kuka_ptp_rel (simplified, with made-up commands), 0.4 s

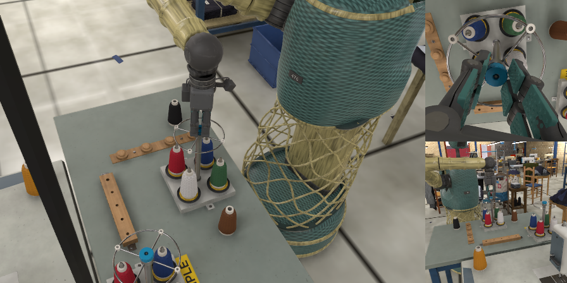R joints 114 25 81 105 -69 -87 -64, 654 56 245, 0 0 -100, 61 79 0, 27. Torso joints 532. Base. Camera 1147 662 980, -47 -52 -71, -78 62 6

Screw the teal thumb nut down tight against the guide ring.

PTP_REL {A1 4.47, A2 -0.78, A3 -5.30, A4 0.19, A5 2.86, A6 4.26, A7 44.36}
GRIP(0.0)
